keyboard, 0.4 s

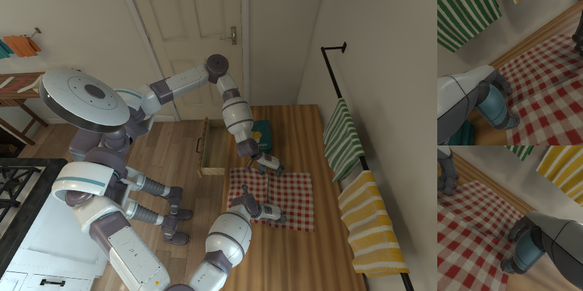R 123 1080 321, 1 100 0, 100 -1 -8, 60, tips 22 18 153, 30 98 155, 5 99 155. L 161 1076 564, 3 100 0, -100 3 8, 64, tips 21 -16 153, 30 -100 155, 5 -100 154. Base. Camera 1886, -10 81 58, 99 12 0

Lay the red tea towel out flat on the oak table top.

R> d1 f3 x2 thumb 0 -1 0 index 0 -1 0 middle 0 -1 0 L> f3 s1 x1
